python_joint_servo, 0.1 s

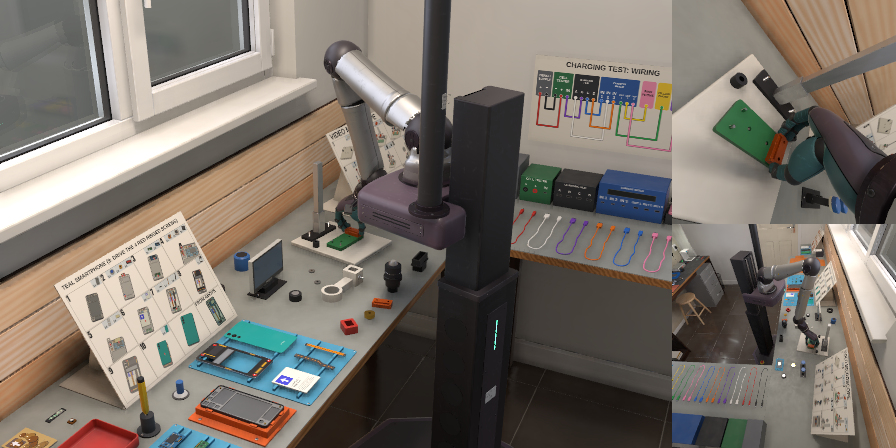R joints 10 70 -14 115 -11 -47 -10, 456 -170 45, 4 -32 -95, 100 9 1, 45, tips 15 16 124, 23 75 126, 6 75 126, -10 43 55, -22 42 51. Torso joints 810. Base. Camera -997 1437 1053, 63 -66 -42, -73 -68 -1
arm.servo_j([0.174, 1.226, -0.252, 2.009, -0.201, -0.825, -0.172])
arm.gripper.move(0.045)
arm.move_thumb(0.015, 0.016, 0.124)
arm.move_index(0.023, 0.075, 0.126)
arm.move_middle(0.006, 0.075, 0.126)
arm.move_ring(-0.010, 0.043, 0.055)
arm.move_little(-0.022, 0.042, 0.051)
torso.move(0.810)
base.move(0.000, 0.000, 0.000)

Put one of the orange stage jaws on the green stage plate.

arm.servo_j([0.175, 1.223, -0.253, 2.009, -0.203, -0.820, -0.171])
arm.gripper.move(0.047)
arm.move_thumb(0.015, 0.013, 0.124)
arm.move_index(0.023, 0.077, 0.126)
arm.move_middle(0.006, 0.077, 0.126)
arm.move_ring(-0.011, 0.042, 0.056)
